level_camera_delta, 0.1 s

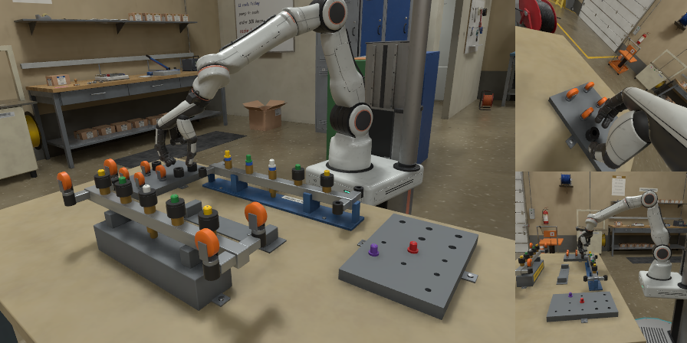R -257 327 1065, 1 100 1, -95 1 33, 43, tips 21 34 176, 34 99 178, 9 98 178, -14 57 94, -30 56 85. Base. Camera 402, -2 33 94, 100 5 0

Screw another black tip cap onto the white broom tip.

R499503500500500501499t499500500i500501500m500500500l500500500 B500500500
